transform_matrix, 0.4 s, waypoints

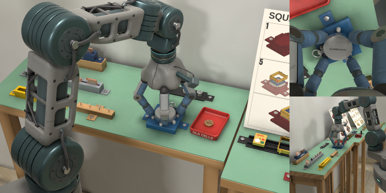R 365 -407 44, 0 0 -100, 7 100 0, 57, tips 0 -38 157, 38 0 157, 0 38 157, -38 0 157. Camera -573 -354 847, 78 0 -63, -4 -100 -5
matrix: -0.997 0.071 0.003 0.365 0.071 0.997 0.000 -0.407 -0.003 0.000 -1.000 0.044; gripper: 0.057; thumb: 0.000 -0.038 0.157; index: 0.038 0.000 0.157; middle: 0.000 0.038 0.157; ring: -0.038 0.000 0.157

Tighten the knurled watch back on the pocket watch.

matrix: -0.997 0.073 0.003 0.365 0.073 0.997 0.000 -0.407 -0.003 0.000 -1.000 0.044; gripper: 0.045; thumb: 0.000 -0.031 0.157; index: 0.030 0.000 0.157; middle: 0.000 0.030 0.157; ring: -0.032 0.000 0.157
